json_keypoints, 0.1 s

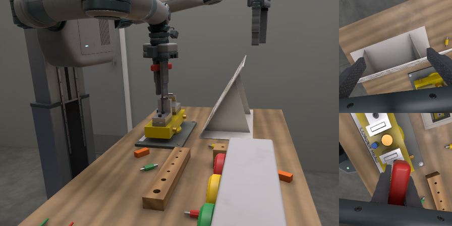R 426 -31 183, 0 0 -100, 95 -32 0, 17. L 706 219 339, 0 0 -100, 0 -100 0, 128. Base. Camera 915 -899 387, -45 85 -27, 89 46 -4
{"right": {"points": [426.2, -31.1, 302.6, 408.4, -25.2, 182.6, 443.5, -37.2, 182.5]}, "left": {"points": [706.6, 218.8, 458.9, 706.4, 144.8, 338.9, 706.2, 292.8, 338.9]}, "base": [0.0, 0.0, 0.000]}

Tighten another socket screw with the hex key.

{"right": {"points": [427.0, -31.4, 296.8, 417.5, -27.7, 176.8, 435.9, -35.4, 176.8]}, "left": {"points": [706.6, 218.6, 458.7, 706.4, 144.7, 338.6, 706.3, 292.7, 338.8]}, "base": [0.1, 0.0, 0.000]}
